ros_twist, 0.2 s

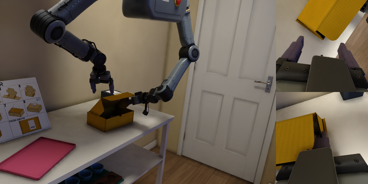R 222 -132 128, 90 -1 -43, -2 -100 -3, 2. L 203 108 241, 15 -39 -91, -89 -45 4, 91. Base. Camera -756 1009 610, 60 -75 -26, -76 -64 9

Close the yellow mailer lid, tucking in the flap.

right_twist: {linear: {x: 0.000, y: 0.000, z: 0.000}, angular: {x: 0.00, y: 0.00, z: 0.00}}
right_gripper: {position: 0.003}
left_twist: {linear: {x: 0.060, y: -0.190, z: -0.023}, angular: {x: -0.03, y: 0.49, z: -0.75}}
left_gripper: {position: 0.091}
cmd_vel: {linear: {x: 0.000, y: 0.000}, angular: {z: 0.00}}
